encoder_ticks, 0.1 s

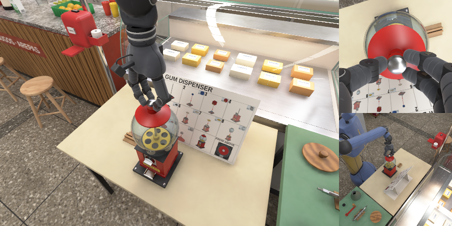R joints 133 30 -111 113 -77 34 113, 661 -103 373, 0 -1 -100, 55 84 0, 22, tips 0 -23 177, 15 21 177, -15 22 178. Torso joints 578. Base. Camera 328 -245 709, 65 18 -74, 24 -97 -2
3560,2385,780,3336,1171,2431,3338,22,0,-23,177,15,21,177,-15,22,178,578,0,0,2048

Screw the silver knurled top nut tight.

3571,2382,767,3336,1185,2438,3603,7,0,-12,173,15,16,176,-15,15,176,577,0,0,2048
